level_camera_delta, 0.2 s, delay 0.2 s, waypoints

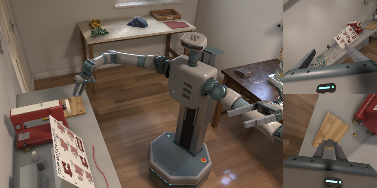R -440 1029 1389, -43 90 -3, -67 -34 -66, 39. L 412 636 713, -96 22 -18, -8 40 91, 128. Base. Camera 1149, 2 59 81, 100 -3 0

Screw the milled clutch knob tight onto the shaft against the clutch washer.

R526476436499484540490 L500500500500500500500 B500500500
